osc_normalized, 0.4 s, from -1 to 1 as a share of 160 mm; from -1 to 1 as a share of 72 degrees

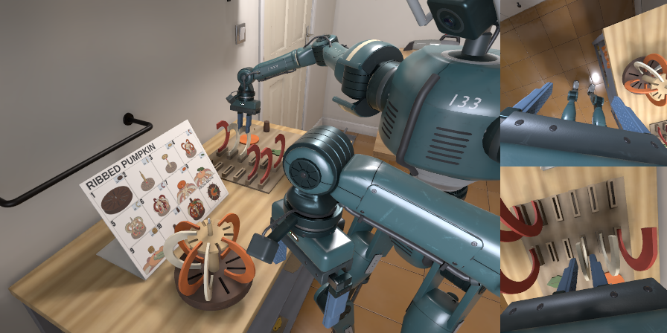R 138 -700 142, 13 8 -99, 54 -84 0, 23. L 477 109 327, 0 0 -100, 0 -100 0, 110. Base. Camera 686 334 719, -41 -73 -54, -87 49 -1

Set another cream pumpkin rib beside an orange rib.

[0.002, 0.000, -0.002, 0.000, 0.000, 0.000, 1.00, 0.000, 0.000, 0.000, 0.000, 0.000, 0.000, -1.00, 0.000, 0.000, 0.000]
